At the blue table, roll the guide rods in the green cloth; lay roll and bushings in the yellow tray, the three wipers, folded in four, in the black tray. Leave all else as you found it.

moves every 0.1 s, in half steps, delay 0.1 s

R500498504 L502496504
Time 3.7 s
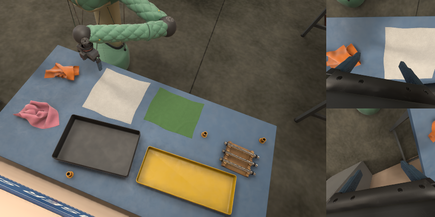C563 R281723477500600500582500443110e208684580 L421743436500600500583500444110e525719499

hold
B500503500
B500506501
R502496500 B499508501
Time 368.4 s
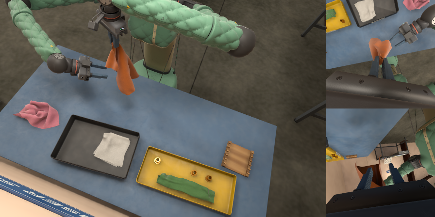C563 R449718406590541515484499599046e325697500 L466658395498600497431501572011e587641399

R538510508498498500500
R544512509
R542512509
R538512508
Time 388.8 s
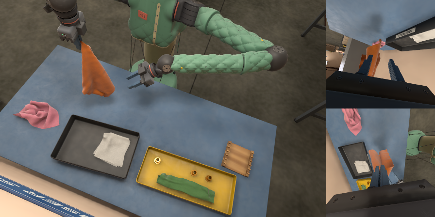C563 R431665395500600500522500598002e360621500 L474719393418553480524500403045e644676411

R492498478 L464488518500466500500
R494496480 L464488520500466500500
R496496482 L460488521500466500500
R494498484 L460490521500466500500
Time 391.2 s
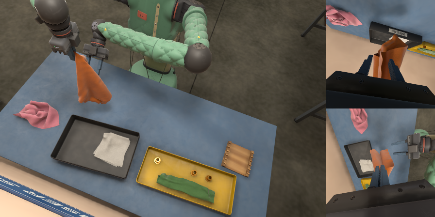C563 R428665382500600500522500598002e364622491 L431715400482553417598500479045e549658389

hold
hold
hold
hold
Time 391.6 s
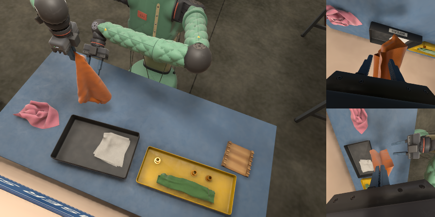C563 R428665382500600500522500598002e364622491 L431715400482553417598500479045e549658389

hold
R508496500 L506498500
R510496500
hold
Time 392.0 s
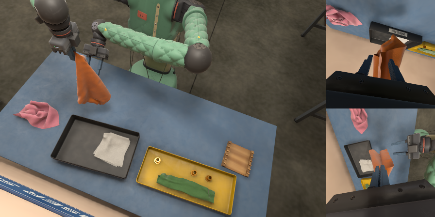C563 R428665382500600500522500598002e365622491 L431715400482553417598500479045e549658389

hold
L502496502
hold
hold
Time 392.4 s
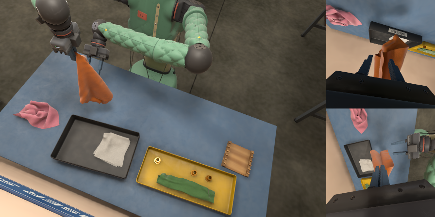C563 R429665382500600500522500598002e365622491 L432715400482553417598500479045e550658389

hold
hold
hold
hold
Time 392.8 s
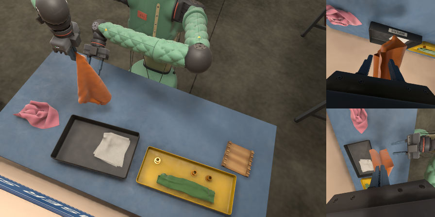C563 R429665382500600500522500598002e365622491 L432715400482553417598500479045e550658389

hold
hold
hold
hold
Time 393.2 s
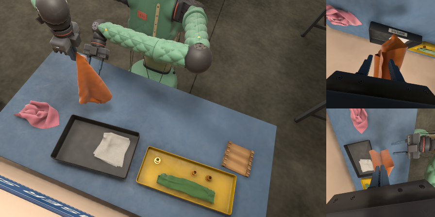C563 R429665382500600500522500598002e365622491 L432715400482553417598500479045e550658389

hold
hold
hold
hold
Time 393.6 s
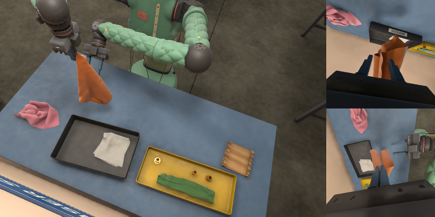C563 R429665382500600500522500598002e365622491 L432715400482553417598500479045e550658389

hold
hold
hold
hold
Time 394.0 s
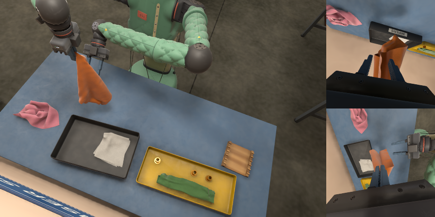C563 R429665382500600500522500598002e365622491 L432715400482553417598500479045e550658389

hold
hold
hold
hold
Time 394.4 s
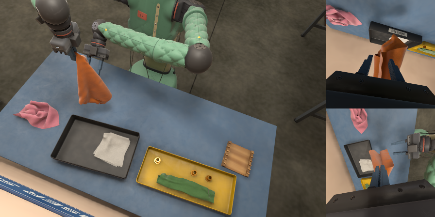C563 R429665382500600500522500598002e365622491 L432715400482553417598500479045e550658389

hold
hold
hold
hold
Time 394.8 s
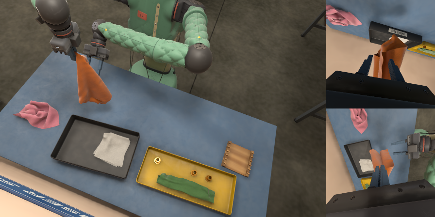C563 R429665382500600500522500598002e365622491 L432715400482553417598500479045e550658389

hold
hold
hold
hold
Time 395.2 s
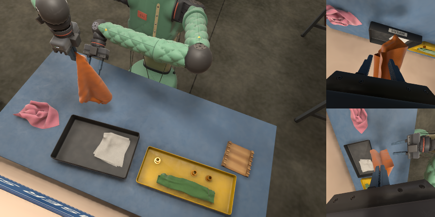C563 R429665382500600500522500598002e365622491 L432715400482553417598500479045e550658389

hold
hold
hold
hold
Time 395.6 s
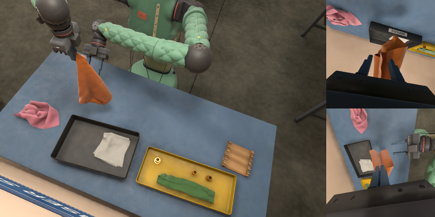C563 R429665382500600500522500598002e365622491 L432715400482553417598500479045e550658389

hold
hold
hold
hold
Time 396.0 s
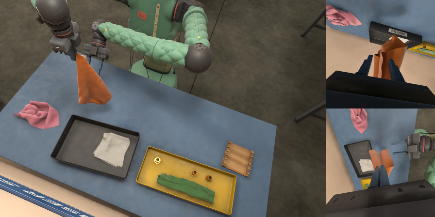C563 R429665382500600500522500598002e365622491 L432715400482553417598500479045e550658389

hold
hold
hold
hold
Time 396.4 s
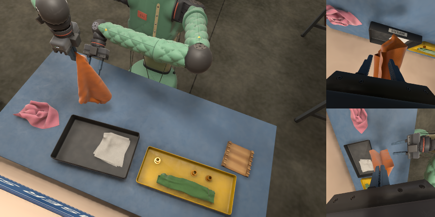C563 R429665382500600500522500598002e365622491 L432715400482553417598500479045e550658389

hold
hold
L502500498
L502504492500498500500
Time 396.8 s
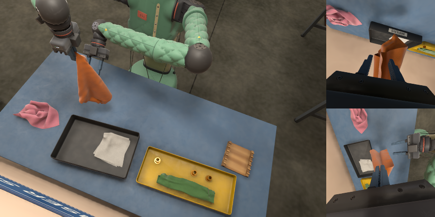C563 R429665382500600500522500598002e365622491 L432715400482553417598500479045e550658389

L500508484
L498512478
L498516474e506520492
L498516474e504516494
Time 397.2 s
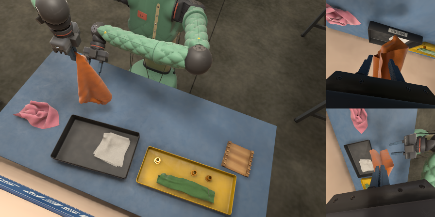C563 R429665382500600500522500598002e365622491 L431717396483553417598500480045e550660388

L498514476
L498512480
L498508482
L498506486
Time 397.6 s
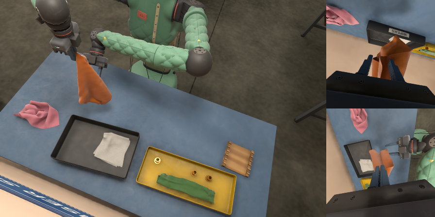C563 R429665382500600500522500598002e365622491 L430721391483553417598500480045e551662387

L500504492
L502502496
hold
hold
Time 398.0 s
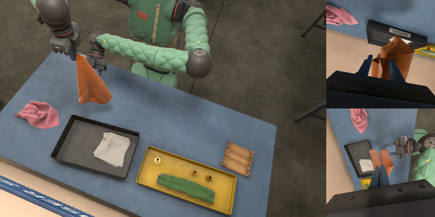C563 R429665382500600500522500598002e365622491 L430723388483553417598500480045e551663387

hold
L502496502500498500460
L502496502500498500460
L502498502500500500460
L502498502500500500465
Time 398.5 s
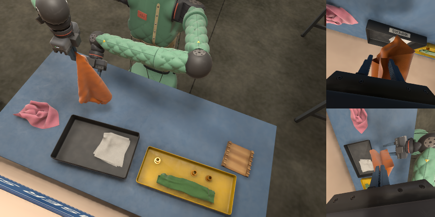C563 R429665382500600500522500598002e365622491 L430722388484553417598500481035e551663387

hold
hold
hold
hold
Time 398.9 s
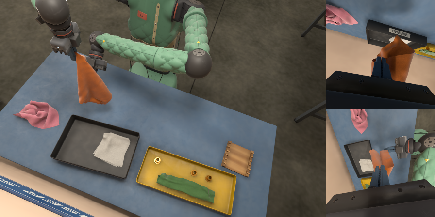C563 R429665382500600500522500598002e365622491 L430723388484553417598500481002e551663387

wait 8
L506494506
R502494500 L508492512504502500500
R502492498 L510488520510502498500
R502490496502502500500 L514486528514502496500e510500500
R502490496 L518482536516502494500e512496500
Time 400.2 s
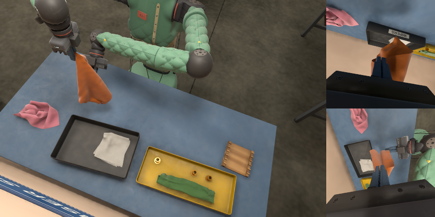C563 R429664381500600500522500598002e365622491 L431722391484556419598500480002e552663387

R502490496 L517478542518502494500e512500498
R502492496500500500500 L517476544520502494500e516502496
R502494496502500500500 L519476544522502494500e514502498
R502496496 L517476542522502494500e512502498
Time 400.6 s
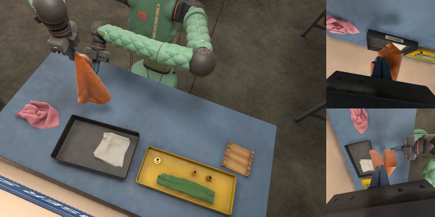C563 R428663380500600501522499597002e366622490 L434718399485567427598499478002e555661387

R502498496502500500500 L517476542520502494500
R500502496 L519476542520502494500
R500504498502500498500 L519474542522502494500
R502506498 L517474542522502494500
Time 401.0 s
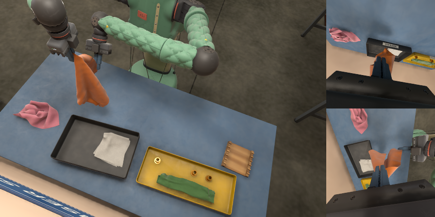C563 R428663379501600502522498597002e367622488 L437713408487578439597498476002e557660388

R502508498 L517474542522502494500
R502512500502502500500 L517476542522502494500e508506498
R502518502 L519474544524504492500e508506498
R504522504502500500500 L519474546526504492500e506510496
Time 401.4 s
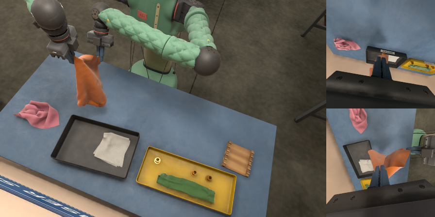C563 R428666378502600503523496597002e366623487 L440708417489587453597498475002e559659388

R504526504 L519474544526502492500
R504532506502500500500 L519474542526502492500
R504538508502500498500e496518484 L519474544528504492500
R506542510502500498500 L517476542528504492500
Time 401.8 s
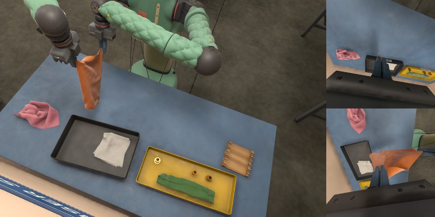C563 R428672379501600505523495597002e365625486 L444703426493595470596498472002e560659388

R506544512 L517478540528504492500
R506544514502502500500 L516480534526502492500
R508542516 L514484530524502492500
R508540514502500498500 L514484528522502494500
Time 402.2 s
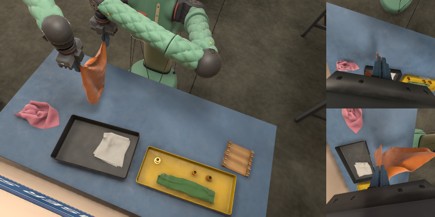C563 R429682381502600506523493597002e362628487 L447699434498599490595499469002e560662387

R508536514 L512486524520502494500
R506530514502500500500 L510488518518502494500
R506526514 L508488516514502496500
R506520510 L508490512512502498500
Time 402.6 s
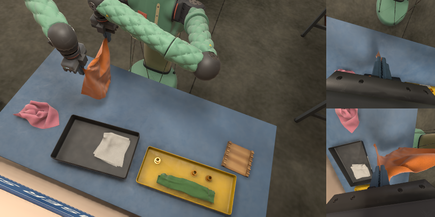C563 R429690384503600507523492597002e360631487 L449696439502600505595500468002e560665386

R506514508 L506494510508502498500
R504508508 L504496506506502498500
R504504506 L502496504
hold
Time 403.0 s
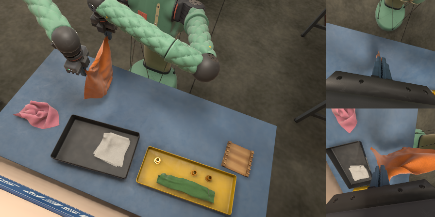C563 R430695385503600508523492597002e359632487 L450695441504599512594500467002e560667385

L504496502500500500500
L504496502
hold
hold
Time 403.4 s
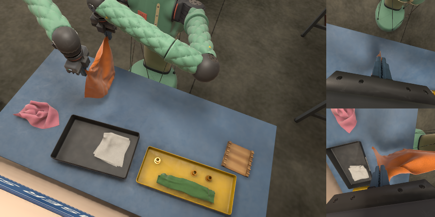C563 R430695385503600508523492597002e359632487 L450695441504599513594500467002e560667385

hold
hold
hold
hold
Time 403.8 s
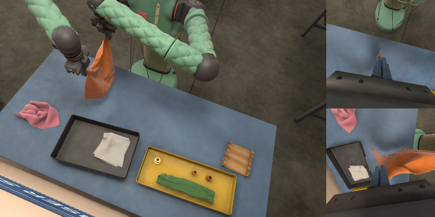C563 R430695385503600508523492597002e359632487 L450695441504599513594500467002e560667385

hold
hold
hold
hold
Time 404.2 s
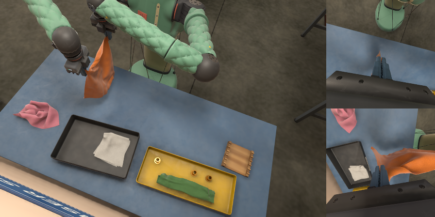C563 R430695385503600508523492597002e359632487 L450695441504599513594500467002e560667385

hold
hold
hold
hold
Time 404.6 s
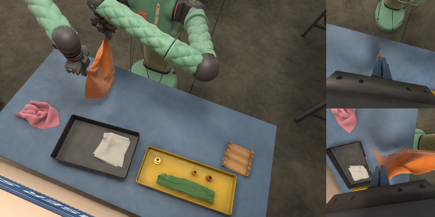C563 R430695385503600508523492597002e359632487 L450695441504599513594500467002e560667385

hold
hold
hold
hold
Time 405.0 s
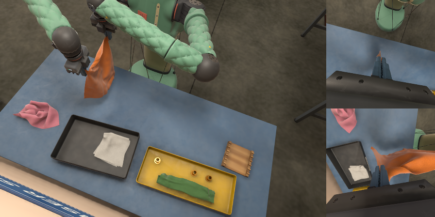C563 R430695385503600508523492597002e359632487 L450695441504599513594500467002e560667385

hold
hold
R502498502504500498500
R502500502508502498500
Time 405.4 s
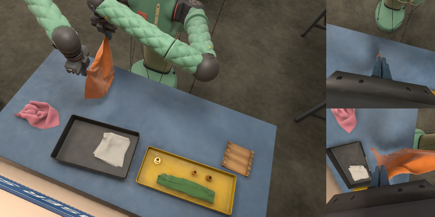C563 R430695385503600509523491597002e359632486 L450695441504599513594500467002e560667385

R502502502514502496500 L502496504
R502504502520502492500
R504506504526502490500 L504494504
R504506504528502490500 L504494504
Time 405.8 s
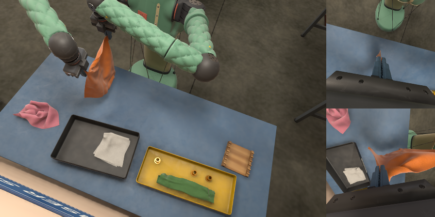C563 R430696385508598520524479595002e359634484 L450695441504599513594500467002e559667385

R504504504530502490500 L504492506502500498500
R502502504530502490500 L502492506
R502502504532502490500 L502492504500500500500
R504502502530502490500e525530452 L502494504
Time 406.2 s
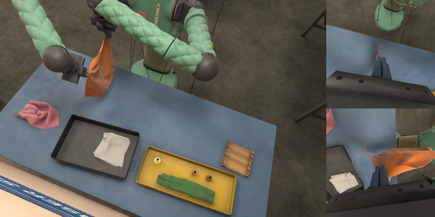C563 R430697386515590541523457587002e362639477 L450694442505599514594500467002e559666385

R504502502528502492500 L504494504
R502500504526502492500 L504492504
R502500502522502494500
R502498502516502494500
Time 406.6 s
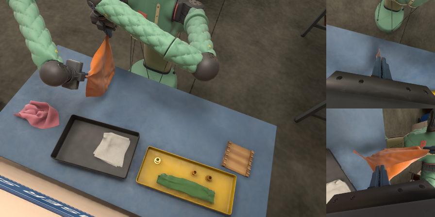C563 R430698386521579558521439576002e365644470 L450693442505599513594500467002e559666386

R504498502510502496500 L502496502
R502498504506500498500
R502496502504500500500
hold
